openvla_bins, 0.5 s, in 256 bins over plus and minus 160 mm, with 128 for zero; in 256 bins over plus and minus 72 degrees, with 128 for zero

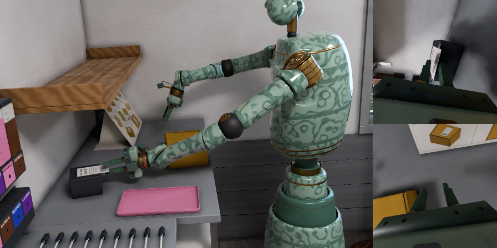R -101 -30 1899, -41 89 22, -11 -28 95, 40. L -294 163 1471, -98 20 -1, 19 93 33, 20. Base. Camera 648, -6 -95 -29

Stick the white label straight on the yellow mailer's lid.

128 128 128 128 128 128 92 129 124 127 128 128 130 1 128 128 128
